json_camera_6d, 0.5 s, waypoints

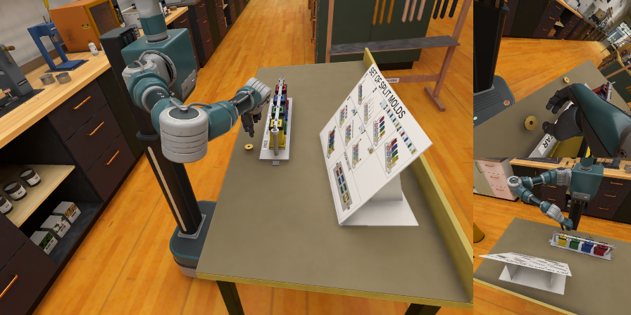R 49 -98 1000, 15 76 63, -22 -59 77, 23, tips 15 28 125, 24 65 126, 6 65 125, -10 40 66, -21 39 59. Base. Camera 1481, -14 -77 -62
{"arm": {"position": [0.049, -0.098, 1.000], "rotation": [-0.963, 0.256, -0.082, -0.224, -0.593, 0.774], "gripper": 0.023, "thumb": [0.015, 0.028, 0.125], "index": [0.024, 0.065, 0.126], "middle": [0.006, 0.065, 0.125], "ring": [-0.010, 0.040, 0.066], "little": [-0.021, 0.039, 0.059]}, "base": [0.000, 0.000, 0.000]}

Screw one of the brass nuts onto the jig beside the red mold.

{"arm": {"position": [0.043, -0.063, 1.009], "rotation": [-0.987, 0.159, 0.027, -0.079, -0.620, 0.781], "gripper": 0.023, "thumb": [0.015, 0.027, 0.125], "index": [0.024, 0.066, 0.126], "middle": [0.006, 0.065, 0.125], "ring": [-0.010, 0.041, 0.065], "little": [-0.021, 0.039, 0.059]}, "base": [0.000, 0.000, 0.000]}
